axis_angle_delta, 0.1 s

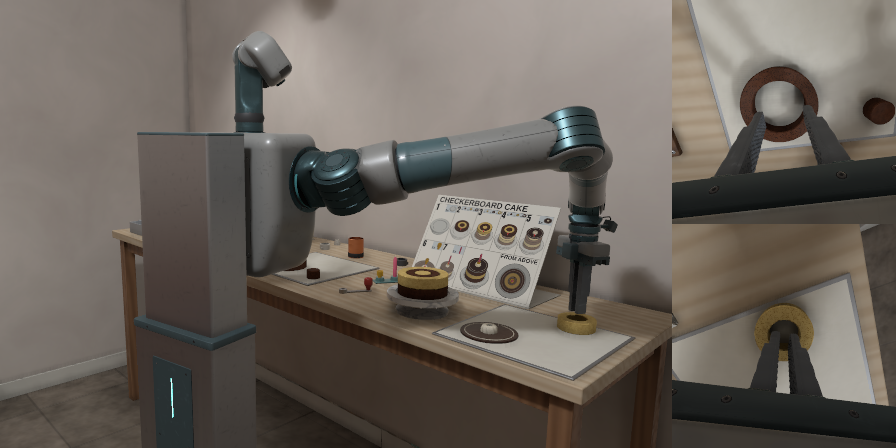R 539 -606 60, 0 0 -100, -64 -76 0, 12. L 605 346 93, 0 -1 -100, -19 -98 1, 52. Base. Camera -852 -869 475, 81 57 -17, 57 -82 1

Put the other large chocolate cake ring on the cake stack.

right position: 0.0 0.0 0.0
left position: 0.3 0.8 -1.9; rotation: 0.84 -0.55 0.01 0.4
